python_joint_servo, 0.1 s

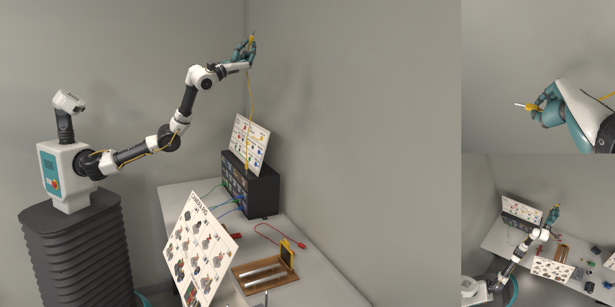R joints 114 45 56 14 -49 132, 397 -721 838, 56 -9 82, 45 -80 -40, 1, tips 16 36 124, 16 60 125, 7 45 63, -10 43 56, -22 41 51. Torso joints 317. Base. Camera -614 -1338 824, 77 54 -33, 57 -82 -2
arm.servo_j([1.995, 0.784, 0.976, 0.251, -0.852, 2.312])
arm.gripper.move(0.001)
arm.move_thumb(0.016, 0.036, 0.124)
arm.move_index(0.016, 0.060, 0.125)
arm.move_middle(0.007, 0.045, 0.063)
arm.move_ring(-0.010, 0.043, 0.056)
arm.move_little(-0.022, 0.041, 0.051)
torso.move(0.317)
base.move(0.000, 0.000, 0.000)

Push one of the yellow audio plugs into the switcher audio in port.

arm.servo_j([1.994, 0.778, 0.976, 0.253, -0.856, 2.314])
arm.gripper.move(0.000)
arm.move_thumb(0.017, 0.047, 0.120)
arm.move_index(0.017, 0.047, 0.121)
arm.move_middle(0.007, 0.044, 0.063)
arm.move_ring(-0.011, 0.043, 0.056)
arm.move_little(-0.021, 0.041, 0.051)
